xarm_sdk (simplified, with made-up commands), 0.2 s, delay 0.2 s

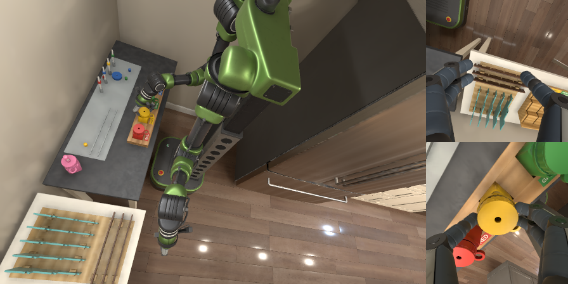R 355 12 960, -3 -4 -100, -68 -73 5, 52, tips 0 -35 145, 12 34 146, -12 35 146. L 117 631 1151, 0 0 -100, -22 97 0, 70, tips 0 44 146, 12 -43 147, -12 -43 147. Base. Camera 213 655 2012, -24 -46 -85, -94 -13 33
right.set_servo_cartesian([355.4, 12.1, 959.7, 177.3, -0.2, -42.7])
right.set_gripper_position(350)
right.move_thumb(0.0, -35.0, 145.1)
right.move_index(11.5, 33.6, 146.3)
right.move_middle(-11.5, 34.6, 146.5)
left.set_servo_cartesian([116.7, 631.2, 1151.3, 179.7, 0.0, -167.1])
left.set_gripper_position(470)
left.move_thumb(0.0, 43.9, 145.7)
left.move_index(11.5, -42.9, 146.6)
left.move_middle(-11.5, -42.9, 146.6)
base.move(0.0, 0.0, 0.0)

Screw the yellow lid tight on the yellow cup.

right.set_servo_cartesian([355.0, 12.3, 959.2, 177.0, -0.2, -41.3])
right.set_gripper_position(365)
right.move_thumb(0.0, -36.6, 145.2)
right.move_index(11.5, 35.3, 146.2)
right.move_middle(-11.5, 36.3, 146.5)
left.set_servo_cartesian([117.1, 631.5, 1151.0, 179.8, 0.0, -167.1])
left.set_gripper_position(472)
left.move_thumb(0.0, 44.1, 145.9)
left.move_index(11.5, -43.3, 146.6)
left.move_middle(-11.5, -43.3, 146.6)
base.move(-0.1, 0.1, 0.0)
